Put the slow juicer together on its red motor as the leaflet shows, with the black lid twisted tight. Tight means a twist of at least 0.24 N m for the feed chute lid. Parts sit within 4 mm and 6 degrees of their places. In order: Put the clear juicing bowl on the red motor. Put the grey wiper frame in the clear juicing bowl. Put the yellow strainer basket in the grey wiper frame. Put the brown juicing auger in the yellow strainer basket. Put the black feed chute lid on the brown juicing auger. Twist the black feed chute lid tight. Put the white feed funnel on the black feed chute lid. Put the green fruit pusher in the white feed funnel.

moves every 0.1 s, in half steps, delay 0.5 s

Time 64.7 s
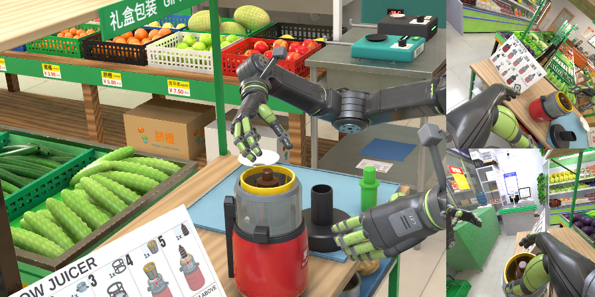C523 R521643585544568441428487432091t515495624i524600625m506602625r490541561l478539557e573656659 L551641497494545589591467523096t515512623i521394624m504394625r487393622l472396602e611678444

R543584563507520495500
R538588560507518495500
R536590559507516497500
R533590561507514497500
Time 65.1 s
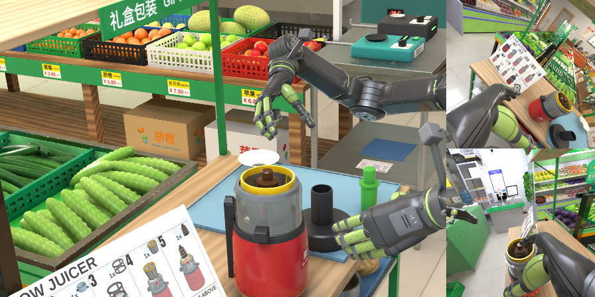C523 R531644602535570438418492444092t515493624i524601625m506601625r490540566l479539559e586657673 L552641498494545589591467523096t515512623i521394624m504394625r487393622l472396602e611678444

R530586558507514497500
R525578551504512499500
R518556537504508499500
R511534523504506499500
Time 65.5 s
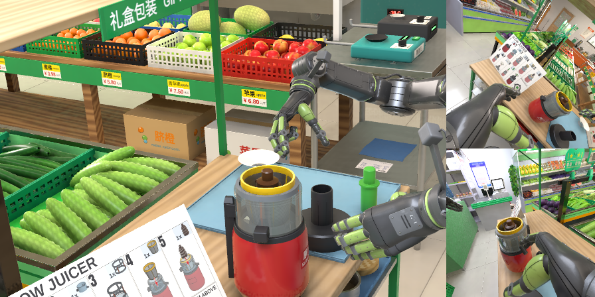C523 R539663615528572437410497456092t515493624i524601625m506600625r490540566l479539559e608660685 L552641497494545589591467523096t515512623i521394624m504394625r487393622l472396602e611678444

R506516510
R505506503
hold
hold
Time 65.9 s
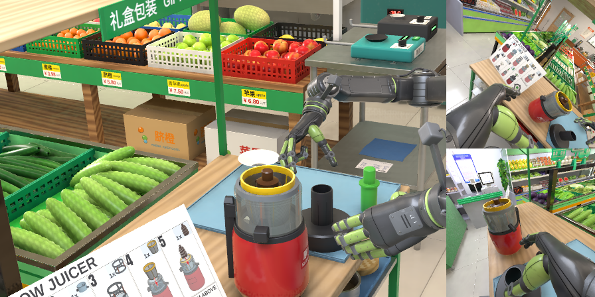C523 R545681627523574436406499465092t515493624i524601625m506600625r490540566l479539559e625658690 L552641498494545589591467523096t515512623i521394624m504394625r487393622l472396602e611678444

hold
hold
hold
hold
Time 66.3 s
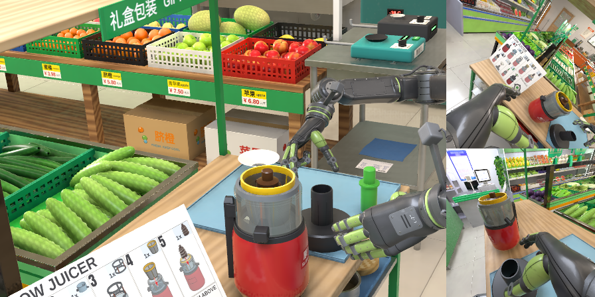C523 R546684629522574437406500467092t515493624i524601625m506600625r490540566l479539559e629657691 L552641498494545589591467523096t515512623i521394624m504394625r487393622l472396602e611678444

hold
R500498498
hold
R500498498
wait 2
R505510495t500505500i500494500m500495500
R510522492
R513534487t499505500i500494500m500495500
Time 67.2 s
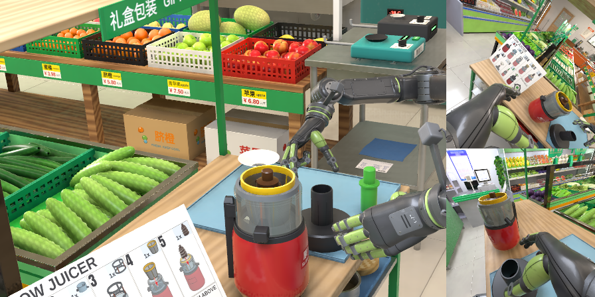C523 R545684629522574437406500467092t515493624i524601625m506600625r490540566l479539559e629657691 L552641498494545589591467523096t515512623i521394624m504394625r487393622l472396602e611678444

R514540485t499504500i500494500m500495500
R512538482t500505500i500494500m500495500
R510534484i500494500m500495500
R507528485t500504500i500494500m500495500
R505522487t500504500i500494500m500495500
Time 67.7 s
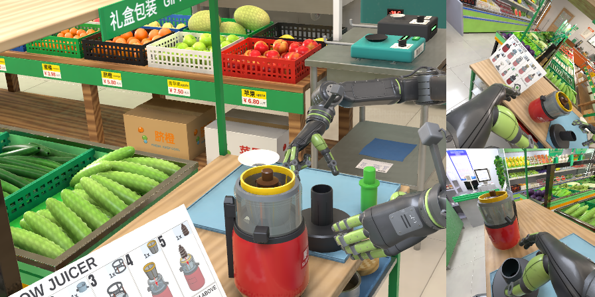C523 R546687628522574437406500467084t516497625i524596625m506597625r490540566l479539559e629658691 L552641498494545589591467523096t515512623i521394624m504394625r487393622l472396602e611678444

R504512493t500504500i500494500m500495500e500498502
Rt500504500i500494500m500495500e500496502
Rt500504500i500495500m500495500
Rt500504500i500495500m500495500
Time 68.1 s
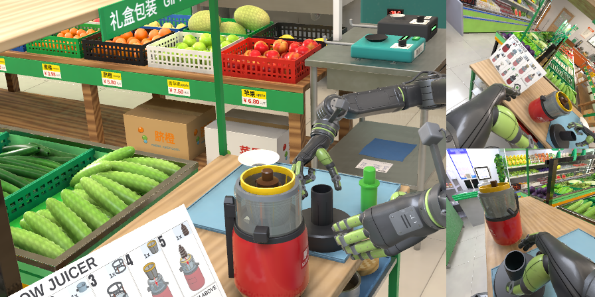C523 R548695624522574437406500467073t515502625i523589625m506591625r490540566l479539559e631660690 L552641498494545589591467523096t515512623i521394624m504394625r487393622l472396602e611678444

Rt500504500i500495500m500495500
Rt500504500i500495500m500495500
Rt500505500i500501500m500495500
Rt500505500i500501500m500495500
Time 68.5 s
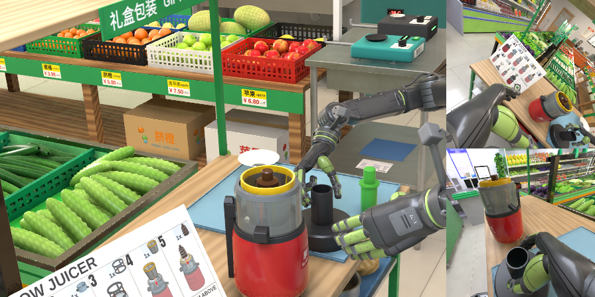C523 R549698623522574437406500467060t515507624i523581625m506584625r490540566l479539559e631661690 L552641498494545589591467523096t515512623i521394624m504394625r487393622l472396602e610678444

Rt500505500m500495500
Rt500501500m500499500
Rt501517498i499491499m500492498r500500499l500501499
Rt502534491i499483497m500483495r500500497l500501498
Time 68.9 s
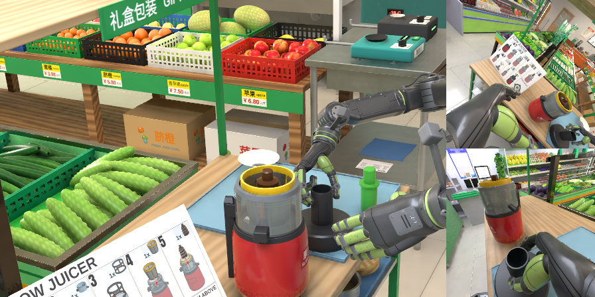C523 R549698623522574437406500467052t515511624i524577625m506579625r490540566l479539559e631661690 L552641498494545589591467523096t515512623i521394624m504394625r487393622l472396602e610678444

R502496498t504546483i498477494m500477491l501500497
R502484500r500500497l501501497
R500464500t505545483i497475494m499474491r500500497
R499434496500498500500l500500498
R496408491500496500500r500500497l500500498
R494392488498492500500
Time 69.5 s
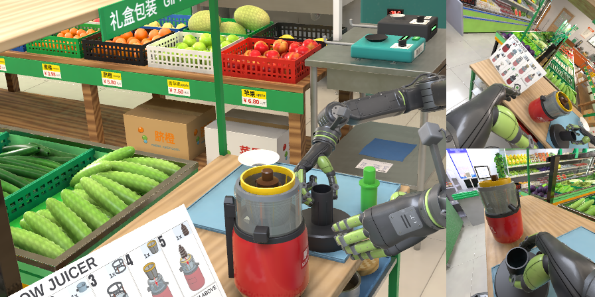C523 R549698623522574437406500467045t515516625i524576625m506576625r490540565l479539558e631661690 L552641498494545589591467523096t515512623i521394624m504394625r487393622l472396602e610678444

R491384486498486500500t505546482i498476493r500501497l500501498
R489384485498484500500
R489384485500486500500
R489386483500486500500r499501498l500501498
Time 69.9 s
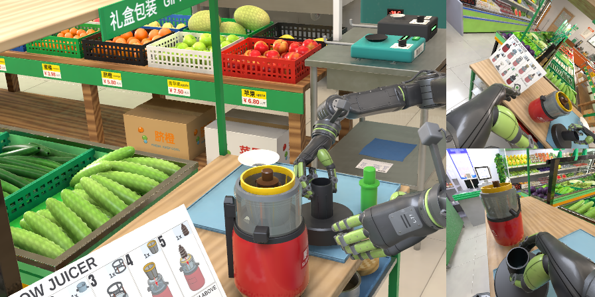C523 R549691622523574437406500466043t515517625i523575625m506576625r490540561l479540555e630659691 L552641498494545589591467523096t515512623i521394624m504394625r487393622l472396602e610678444

R488384481498484502500
R485386474498484502500
R479392467500484500500r500502499
R467400454500482500500
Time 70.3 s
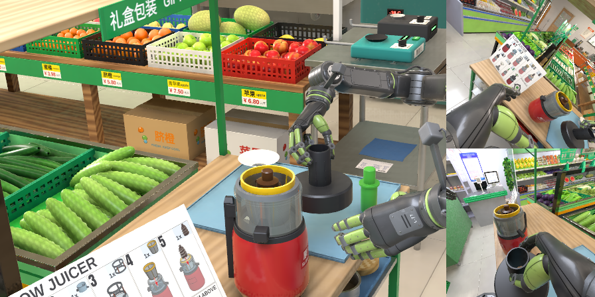C523 R547668620528574439409500458043t515517625i523575626m505576625r490541558l479541553e620657690 L552641498494545589591467523096t515512623i521394624m504394625r487393622l472396602e610678444

R458410441500480500500
R448430429500480500500
R442450419500482502500e416450426
R437470414498482502500
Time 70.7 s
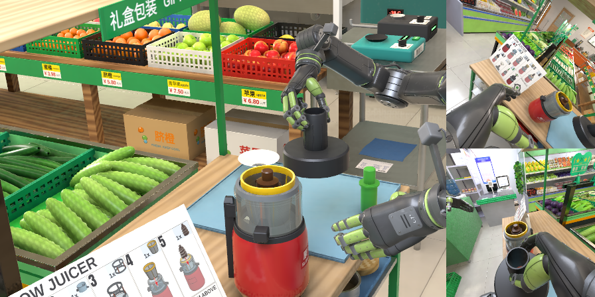C523 R544644616534574443414500448043t515517625i523575626m505576625r490542556l478542551e602654685 L551641498494545589591467523096t515512623i521394624m504394625r487393622l472396602e610678444

R435486414498484502500
R437502416500486502500
R443508424500488502500
R459508446500492502500
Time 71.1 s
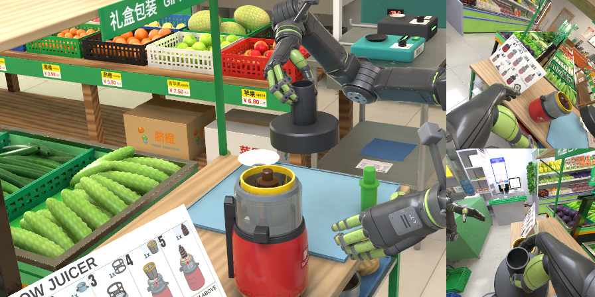C523 R535626604543574449423501437043t515517625i523575626m505576625r490543556l478542551e580644671 L551641498494545589591467523096t515512623i521394624m504394625r487393622l472396602e610678444

R476506470500496502500
R490502491
R498500500
R502498502
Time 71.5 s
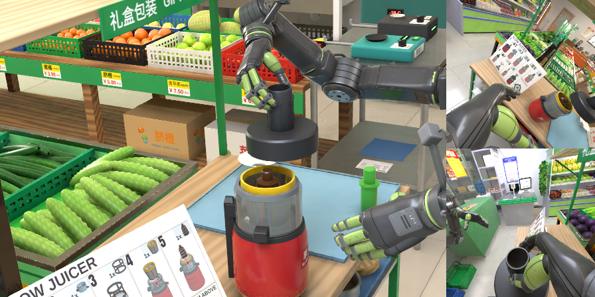C523 R520623583550574455433501426043t515517625i523575626m505576625r490543556l478542551e563634648 L551641497494545589591467523096t515512623i521394624m504394625r487393622l472396602e611678444

hold
hold
hold
hold
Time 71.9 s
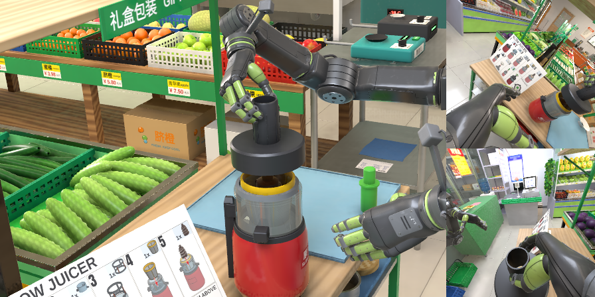C523 R515624577551574457435500424043t515517625i523575626m505576626r490543556l478542551e561632643 L552641497494545589591467523096t515512623i521394624m504394625r487393622l472396602e611678444

hold
hold
hold
R503496505
